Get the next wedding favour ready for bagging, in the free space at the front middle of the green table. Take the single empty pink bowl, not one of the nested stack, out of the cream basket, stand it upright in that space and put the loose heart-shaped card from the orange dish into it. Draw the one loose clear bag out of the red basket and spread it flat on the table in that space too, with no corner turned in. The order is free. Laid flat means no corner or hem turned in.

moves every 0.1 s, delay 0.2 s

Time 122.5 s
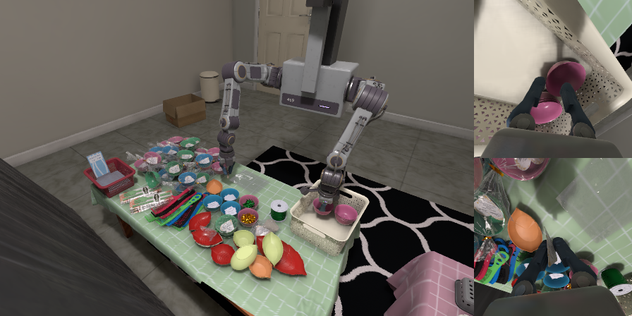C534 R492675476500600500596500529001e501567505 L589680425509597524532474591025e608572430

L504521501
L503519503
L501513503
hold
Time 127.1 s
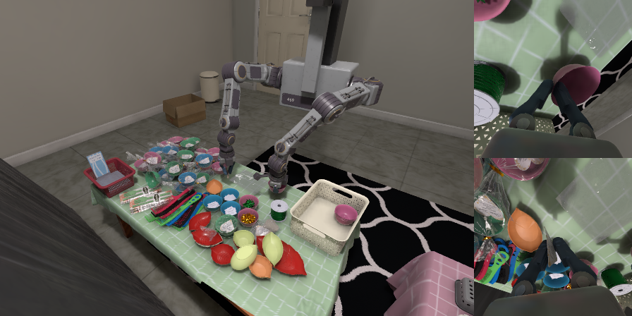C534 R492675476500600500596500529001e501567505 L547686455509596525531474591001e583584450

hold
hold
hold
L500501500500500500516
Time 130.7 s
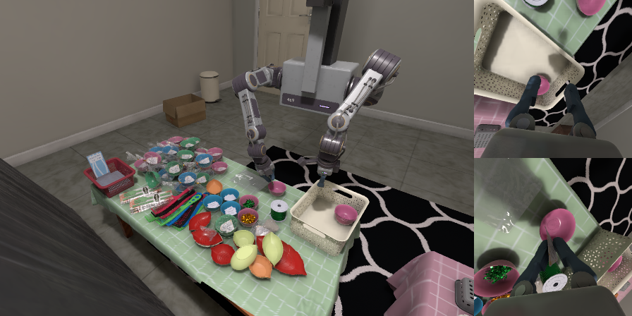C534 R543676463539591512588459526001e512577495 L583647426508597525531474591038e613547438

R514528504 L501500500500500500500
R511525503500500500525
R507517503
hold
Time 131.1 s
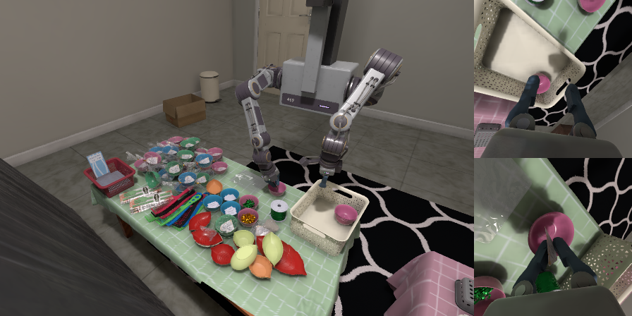C534 R548684463540591513587458526001e515584493 L584647425508597524531474591041e614547437

hold
hold
hold
R501500500
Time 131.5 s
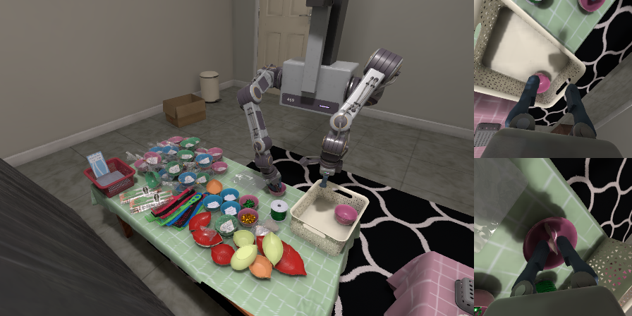C534 R550688464540591513587458526016e516588492 L584647425508597524531474591041e614547437

hold
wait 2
R497492499
R493484497
R488472496e493474502
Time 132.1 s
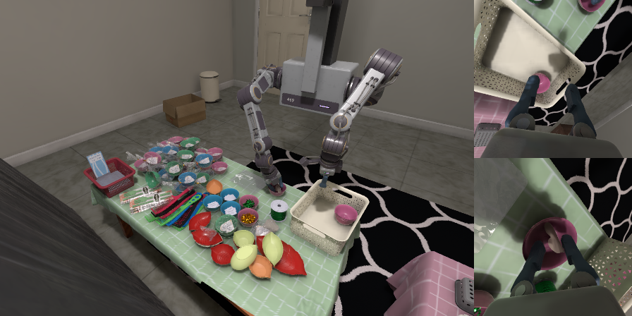C534 R550688464540591513587458526026e516588492 L584647425508597525531474591041e614547437

R484464495e490467505
R484457495e490463507
R485452495500500500507e491461509
R489446497e492456512
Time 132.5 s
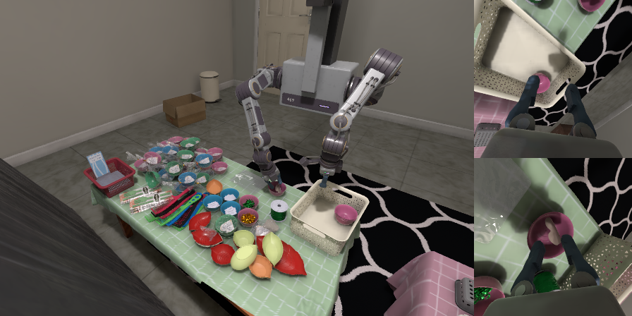C534 R547681463540591512587458526026e514582493 L584647425508597525531474591041e614547437

R491441497500500499512
R494440498
R496444499500499499506
R498455500
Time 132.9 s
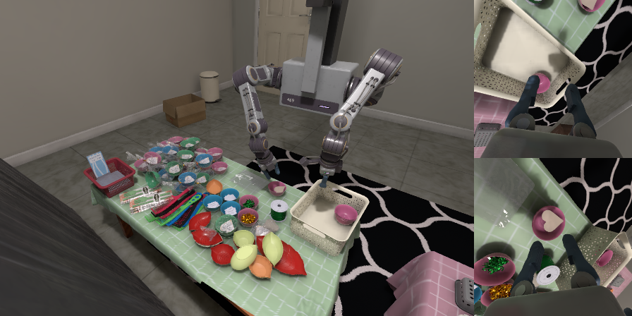C534 R543666462540591512587459526034e512569496 L584647425508597525531474591041e614547437

R499466500 L500500500
R500480500501500500500
hold
hold
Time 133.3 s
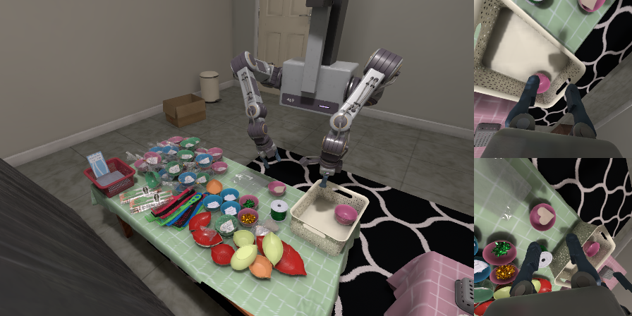C534 R542650461540591512587458527040e510558501 L584647425508597525531474591041e614547437

hold
hold
hold
hold
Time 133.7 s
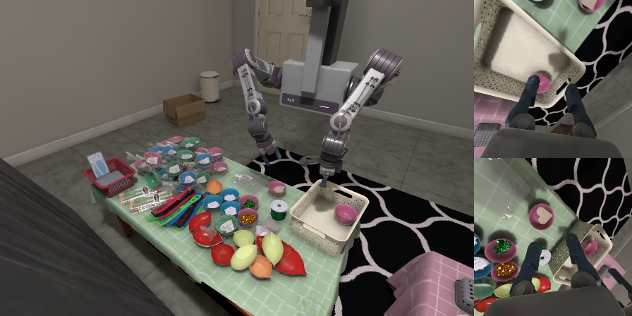C534 R542648461540591512587458526040e511556502 L584647425508597525531474591041e614547437

hold
hold
hold
hold
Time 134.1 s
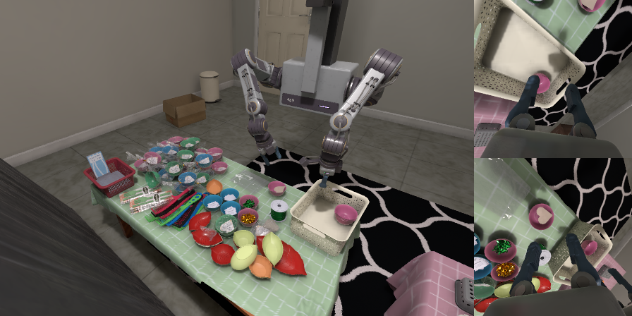C534 R542648461540591512587458526040e511556502 L584647425508597524531474591041e614547437

hold
hold
hold
hold
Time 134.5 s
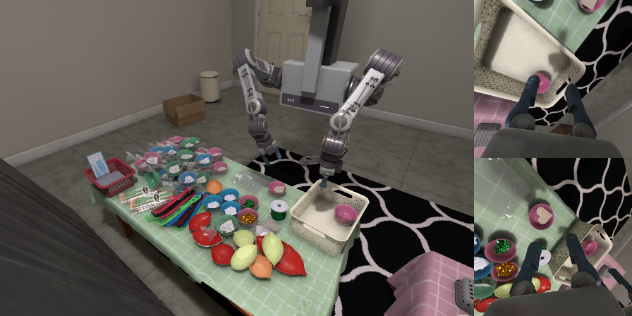C534 R542648461540591512587458526040e511556502 L584647425508597524531474591041e614547437

done
